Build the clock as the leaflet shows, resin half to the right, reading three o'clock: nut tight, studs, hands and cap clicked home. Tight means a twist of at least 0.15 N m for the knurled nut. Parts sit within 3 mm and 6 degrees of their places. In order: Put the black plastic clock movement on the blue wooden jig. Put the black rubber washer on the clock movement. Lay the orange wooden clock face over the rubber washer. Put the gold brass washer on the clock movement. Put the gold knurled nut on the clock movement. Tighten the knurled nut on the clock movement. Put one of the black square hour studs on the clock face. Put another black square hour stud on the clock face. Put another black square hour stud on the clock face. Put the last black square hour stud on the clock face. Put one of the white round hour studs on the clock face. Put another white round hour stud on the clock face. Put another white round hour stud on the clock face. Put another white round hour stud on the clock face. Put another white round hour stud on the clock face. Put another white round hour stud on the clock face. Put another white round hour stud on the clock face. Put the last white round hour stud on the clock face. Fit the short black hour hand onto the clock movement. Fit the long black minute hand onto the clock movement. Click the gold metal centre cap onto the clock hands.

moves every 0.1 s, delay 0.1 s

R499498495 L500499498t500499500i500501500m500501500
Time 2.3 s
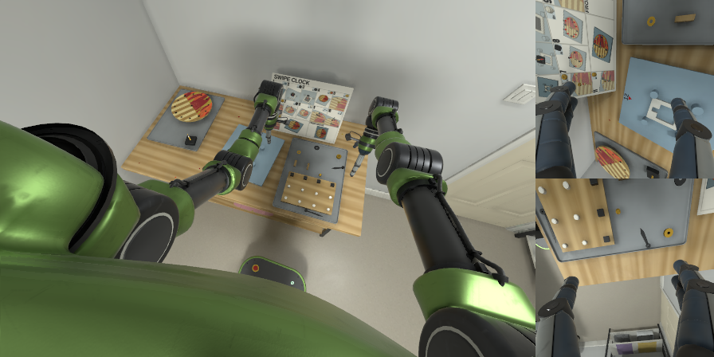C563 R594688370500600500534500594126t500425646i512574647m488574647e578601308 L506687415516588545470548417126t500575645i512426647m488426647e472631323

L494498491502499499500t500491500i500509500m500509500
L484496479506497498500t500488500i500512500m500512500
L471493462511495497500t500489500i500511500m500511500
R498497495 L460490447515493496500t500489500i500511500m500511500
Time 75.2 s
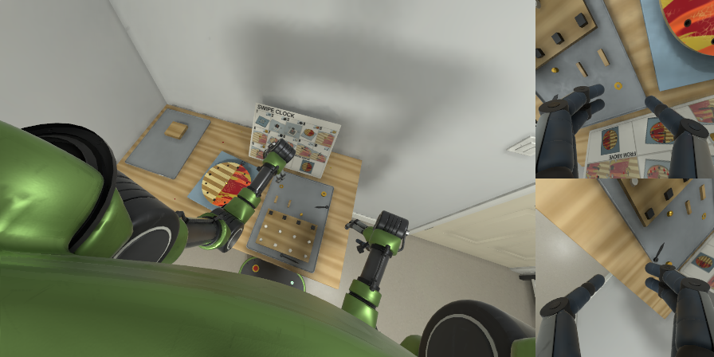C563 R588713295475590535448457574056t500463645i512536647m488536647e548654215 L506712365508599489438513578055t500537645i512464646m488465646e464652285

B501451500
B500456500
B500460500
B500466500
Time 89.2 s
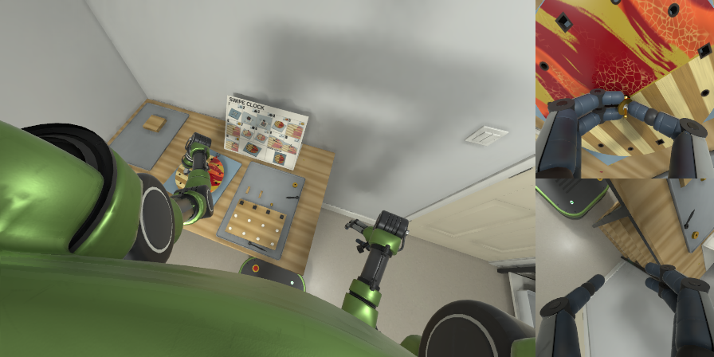C563 R588713296475591535448458574056t500463645i512536647m488536647e549654216 L411732377500600500406500466003t500512627i512491630m488492630e443646304

L502497498
L502491498
L502485498
L501480498
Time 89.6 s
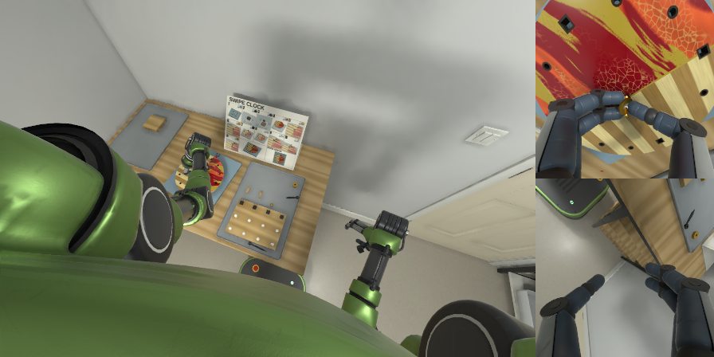C563 R589713296475591534448458574056t500463645i512536647m488536647e549654215 L411731376501600500406500466003t500512628i512491630m488492630e444646303

L501478499m500501500
L501479498t500499500
L500482499t500499500
L500484499
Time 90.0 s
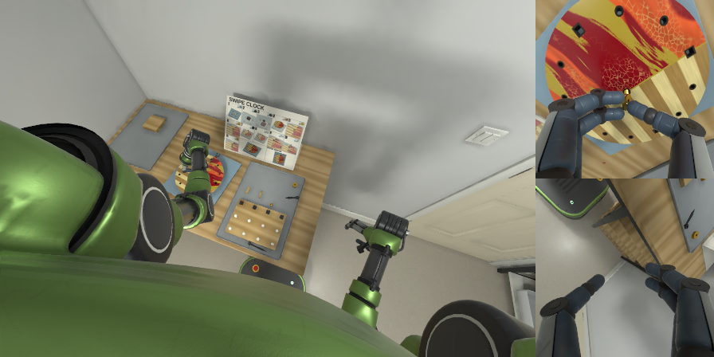C563 R588713295475591535448458574056t500463645i512536647m488536647e548654215 L411725376501600500406501466002t500511628i512491630m488493630e444647300

Lt500499500
Lt500497501i500504501m500503501
L500497499t500497501
Lt500496501i500504500
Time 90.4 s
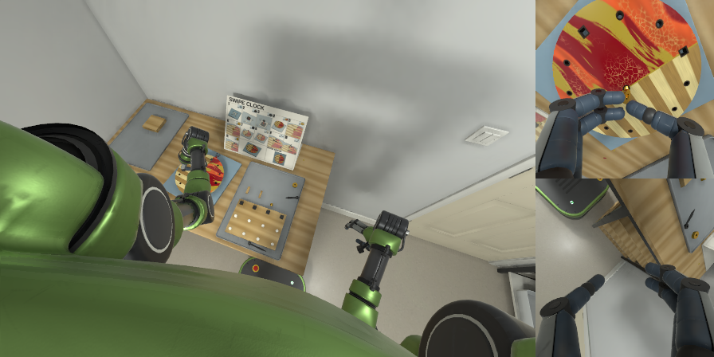C563 R588713295475591534448458574056t500463645i512536647m488536647e548654215 L411722376501600500406500466000t500510629i512492631m488494630e444648299

Lt500500501i500501500m500501500
Lt500498499i500502499m500502499
Lt500497498i500503499m500503499
hold
Li500502499m500502499
Li500502499
Lt500498499
hold
L502499499501499500500i500501499
L513497497501492499500t500503500i500495500m500495500
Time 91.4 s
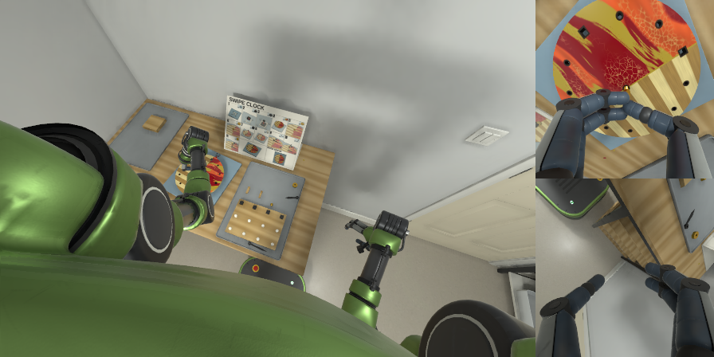C563 R588713295475591534448458574056t500463645i512536647m488536647e548654215 L411721376501600500406500466000t500506629i512497630m488497630e444648300

L528495496503482497500t500513501i500486501m500487500
L547495494505470493500t500518501i500481501m500482500
L561496492508461490500t500518501i500481501m500482501
L570498490512455486500t500511500m500487500
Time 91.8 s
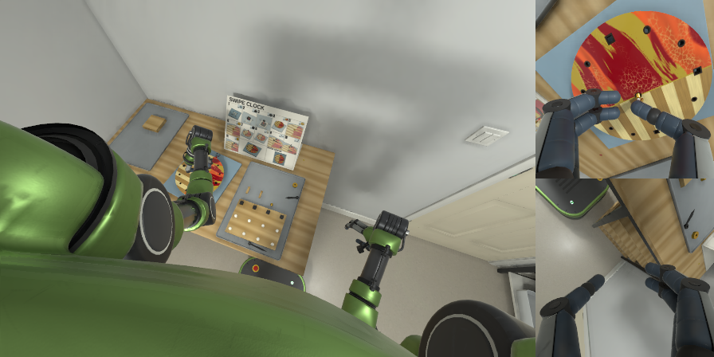C563 R588713295475591534448458574056t500463645i512536647m488536647e549654215 L420720376504600504415506448018t500519630i512483631m488484630e446648299

L574499489515453485500m500492500
L577499488516452486500
L580499488515451489500
L582499489511449492500
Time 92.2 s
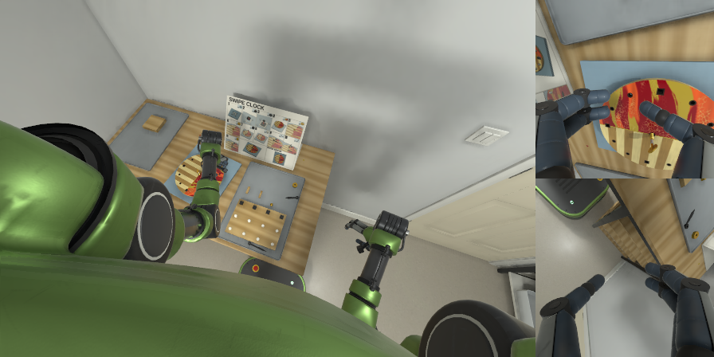C563 R588713295475591534448458574056t500463645i512536647m488536647e548654215 L443720374511596524451526417036t500527629i512474631m488474630e449651291

L585499489506448495500
L585500490500447496500
L585500491495447497500
L583500492488449495500
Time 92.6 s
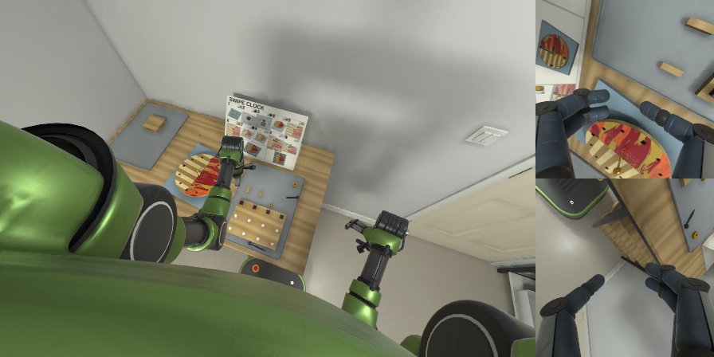C563 R588713296475591535448458574056t500463645i512536647m488536647e548654215 L468720372498594534502534406036t500527629i512474631m488474630e454653284

L581499492484450493500
L580498492482451490500
L580498492483450488500
L581498492487449488500
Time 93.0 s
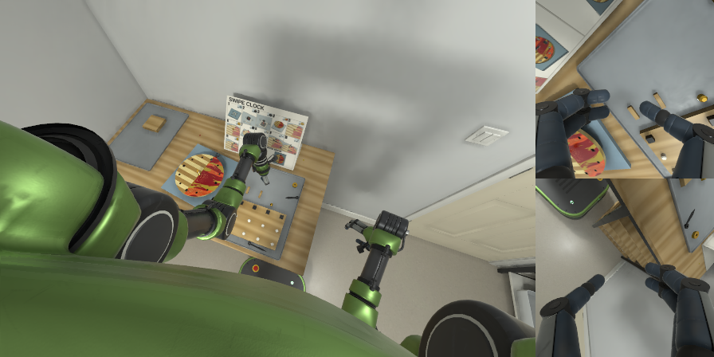C563 R588713295475591534448458574056t500463645i512536647m488536647e548654215 L492721369491598516552519417036t500527629i512474631m488474630e460650292

L582498492491448490500
L582501491495448493500
L579504491497449495500
L569513492499453497500
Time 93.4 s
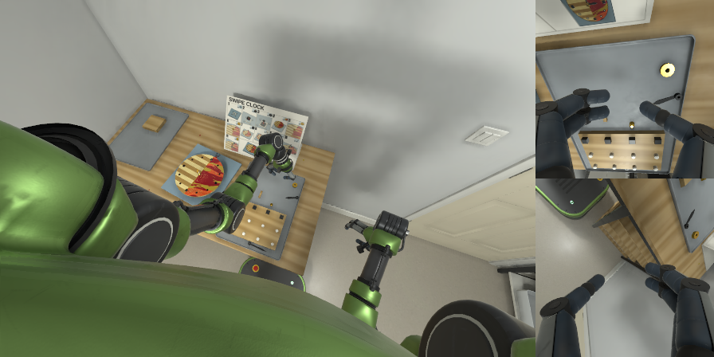C563 R588713295475591534448458574056t500463645i512536647m488536647e548654215 L517721367494600503589507455036t500527629i512474631m488474630e466648297

L556521494500459497500
L538526496501470498500
L523526497501481498500
L511518499
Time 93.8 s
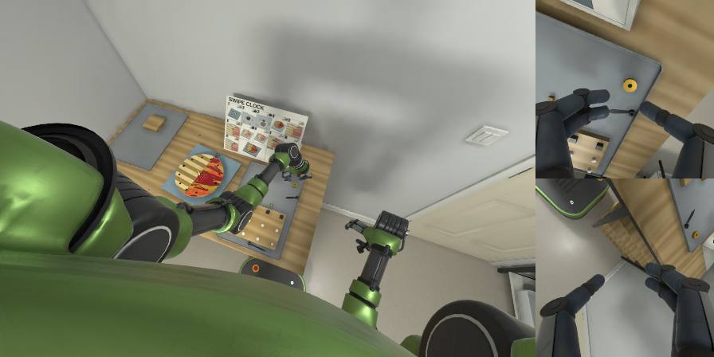C563 R588713295475591535448458574056t500463645i512536647m488536647e548654215 L533727365495600499600505495036t500527629i512474631m488474630e472647297

L504510499
hold
L499501499501499500500
hold
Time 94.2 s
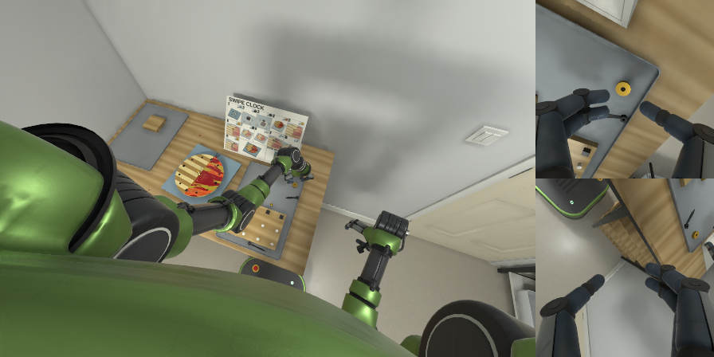C563 R588713295475591535448458574056t500463645i512536647m488536647e548654215 L536731365496600500600504500036t500527629i512474631m488474630e474646297

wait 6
L499499500
hold
hold
L499503499500494500500
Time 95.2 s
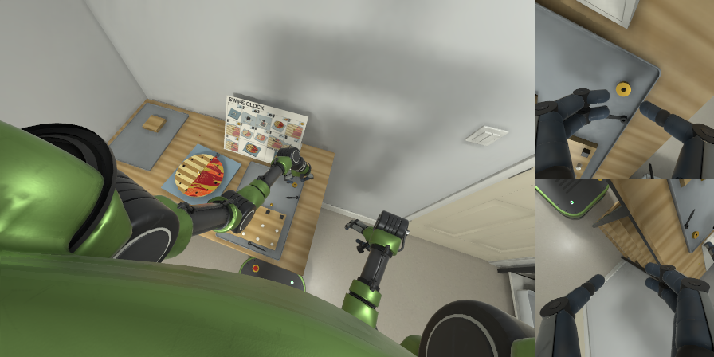C563 R588713295475591535448458574056t500463645i512536647m488536647e548654215 L535731365495600500600505501036t500527629i512474631m488474630e474646297

L498507499500487500500
L497512498500478500500
L497516499500471499500
L497520498500470499500
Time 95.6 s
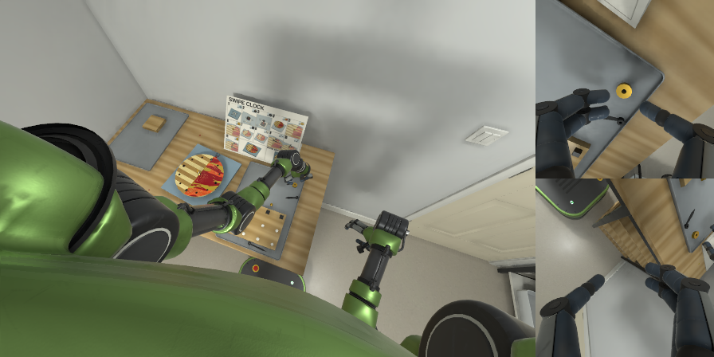C563 R588713295475591535448458574056t500463645i512536647m488536647e548654215 L535733365495600499599505515036t500527629i512474631m488474630e474646296

L498524498500473499500
L499524498501482500500
L499521499
L499514500
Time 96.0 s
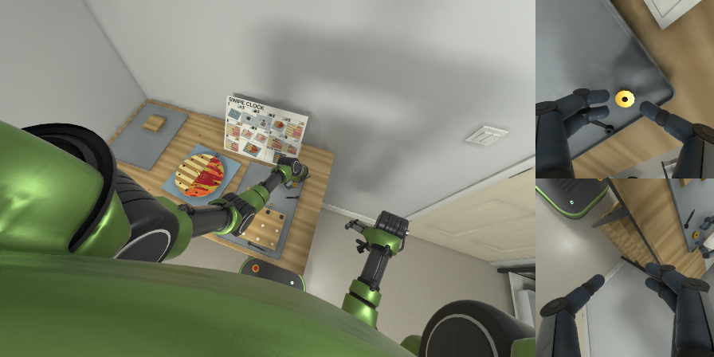C563 R588713295475591535448458574056t500463645i512536647m488536647e548654215 L535740365496600498591504541036t500527629i512474631m488474630e474647296

hold
hold
hold
hold
hold
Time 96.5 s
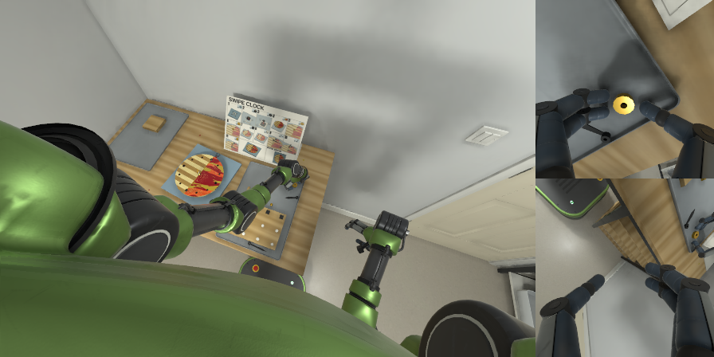C563 R588713295475591535448457574056t500463645i512536647m488536647e548654215 L534743365496600499591504542036t500527629i512474631m488474630e475646297

hold
L499501499
hold
L499501498
Lt500501501
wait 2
Lt500496501i500505500m500505500
hold
Lt500495500i500505499m500505500
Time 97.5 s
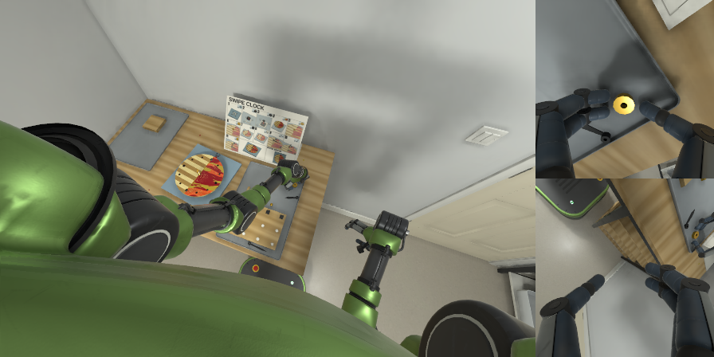C563 R588713295475591535448458574056t500463645i512536647m488536647e548654215 L535743365496600499591504542033t500526629i512475631m488476630e475646297

Lt500495500i500505500m500505500
Lt500495500i500505500m500505500
Lt500495500i500505500m500505500
L499500498t500496500i500505500m500505500
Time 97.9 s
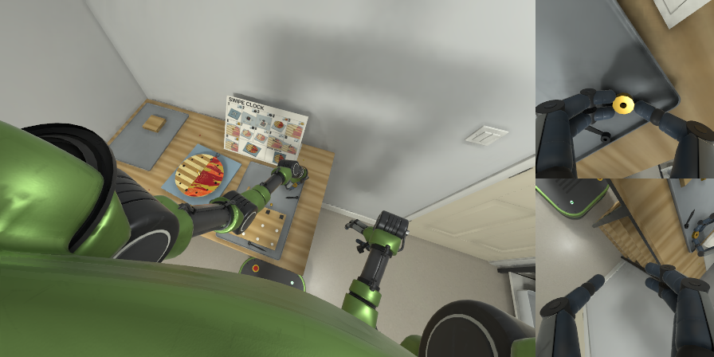C563 R588713295475591535448457574056t500463645i512536647m488536647e548654215 L535743365496600499591504542021t500520629i512481631m488481631e475646297

Lt500500501i500501500m500501500
Lt500498499i500502499m500501499
Lt500496498i500503498m500503498
Lt500495497i500504498m500504498
Li500504498
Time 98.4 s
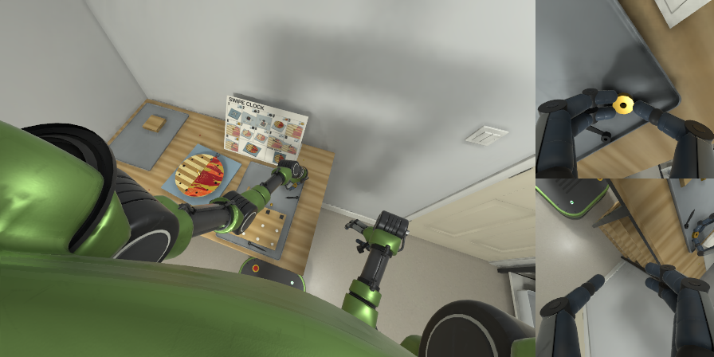C563 R588713295475591535448458574056t500463645i512536647m488536647e548654215 L535743365496600499591504542019t500519629i512483631m488482630e475646296

L499500499t500495498m500504498
hold
hold
Li500504498
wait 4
L499499499
L499497499
L499495499
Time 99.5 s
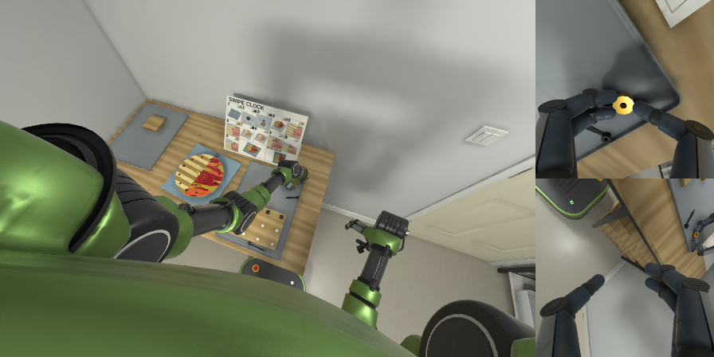C563 R588713295475591535448458574056t500463645i512536647m488536647e548654215 L534743364496600498591504542018t500518629i512483631m488483630e475646297

L499492500
L499487500
L498481500500499500500
L490473500500496500500
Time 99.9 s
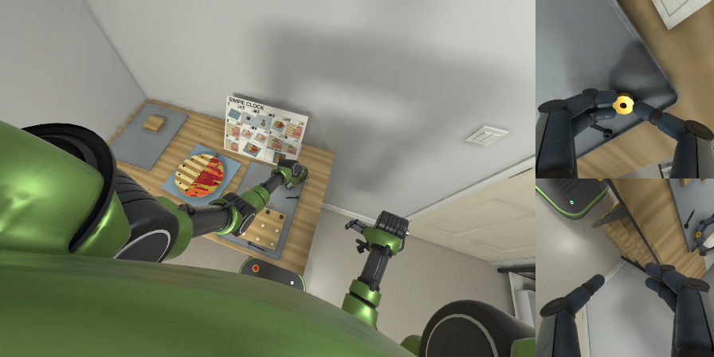C563 R588713295475591535448458574056t500463645i512536647m488536647e548654215 L534741364496600499591504542018t500518629i512483631m488483630e474647295

L477465501500491500500
L462457503500485500500
L447452504500480500500
L435454505500476500500
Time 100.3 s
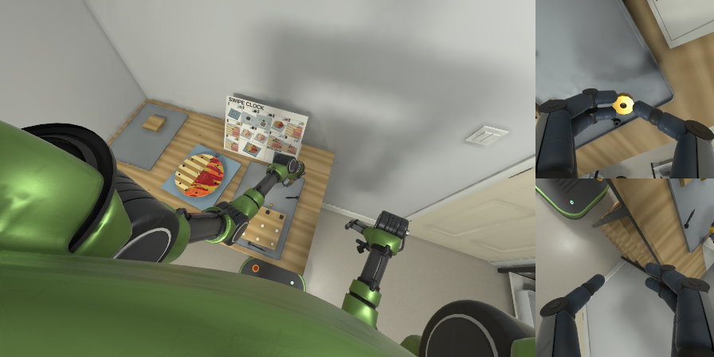C563 R588713295475590535448457574056t500463645i512536647m488536647e548654215 L527730365496600498586504551018t500518629i512483631m488483630e468650289

L425462506500474500500
L418474506499474500500
L414485507499474501500
L412494507499474501500
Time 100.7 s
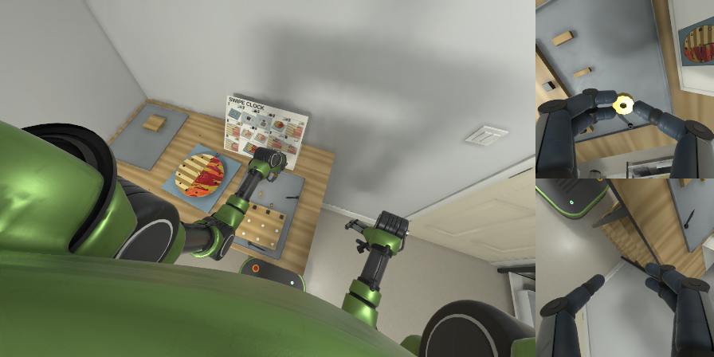C563 R588713295475590535448457574056t500463645i512536647m488536647e548654215 L505719367498600497570504572018t500518629i512483631m488483630e459654280

L411498507500474501500
L411500507500474501500
L411500508500475501500
L411500508500475501500
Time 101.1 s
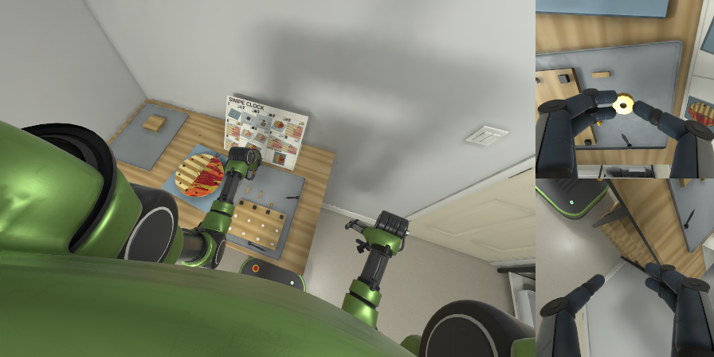C563 R588713295475591535448457574056t500463645i512536647m488536647e548654215 L478718370499600496548504588018t500518629i512483631m488483630e453655273

L411500508500475501500
L410500507500475501500
L410501507500475501500
L410501507500475501500
